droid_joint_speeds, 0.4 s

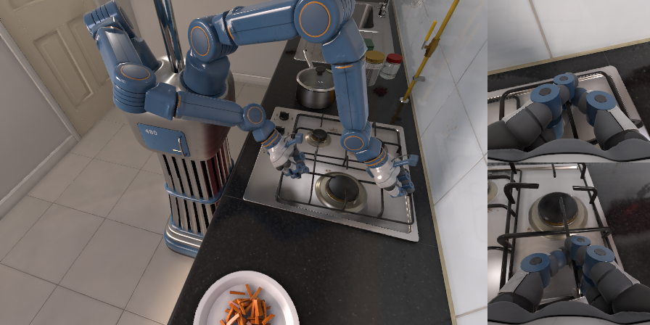R joints -34 106 52 79 39 -36 -19, 204 490 76, 13 76 -64, 99 -17 0, 0, tips 0 -7 114, 17 4 117, -16 10 120. L joints 65 43 -11 96 10 -29 88, 199 776 74, 14 75 -64, 98 -18 0, 0, tips 0 7 114, 18 2 114, -21 -2 116. Torso joints 329. Camera 728 486 689, -62 -21 -76, -29 96 -3

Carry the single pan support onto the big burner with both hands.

[-0.06, 0.03, -0.08, -0.05, -0.07, 0.05, 0.12, 1.00, 0.000, 0.000, 0.000, -0.003, 0.000, 0.001, 0.000, 0.000, 0.000, 0.05, 0.07, 0.03, -0.04, -0.05, -0.04, 0.03, 1.00, 0.000, 0.000, 0.000, 0.000, 0.000, 0.000, 0.002, -0.003, 0.000, 0.004]
